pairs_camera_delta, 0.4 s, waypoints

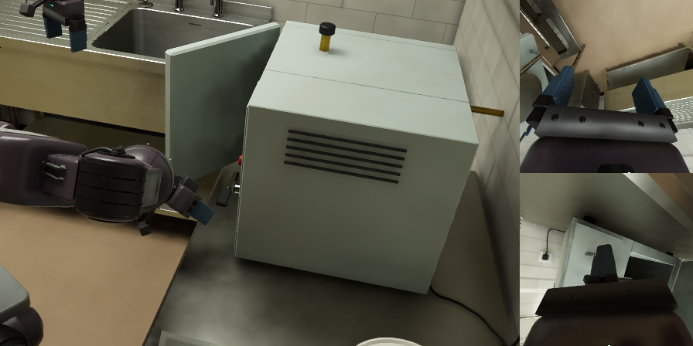R -121 94 1314, 71 54 45, -42 -19 89, 0. L -465 -323 1416, -9 82 56, -73 -43 52, 94. Camera 1808, 9 -82 -56

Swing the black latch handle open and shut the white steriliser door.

R: position x=+33 y=+0 z=-6 rotation rx=-0.1 ry=-0.1 rz=+0.2 | L: position x=+0 y=+0 z=+0
